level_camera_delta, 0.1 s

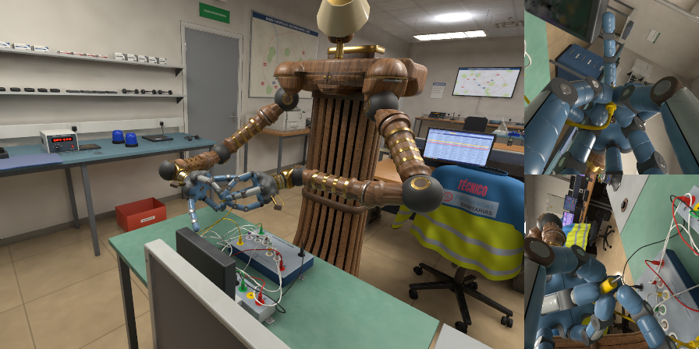R -111 385 870, 83 21 -51, 7 87 48, 24, tips 0 -22 162, 133 0 168, 0 21 162, -133 0 168. L -101 377 886, -91 23 -36, 27 -35 -90, 6, tips 0 12 175, 13 3 176, 0 -13 177, -12 0 176. Base. Camera 661, 2 30 95, 100 -5 0

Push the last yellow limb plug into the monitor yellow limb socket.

R500500500500500500504t500500501i512500491m499502501r488500490 L500500500500500500494t499485490i476491483m497534473r530500477 B500500500
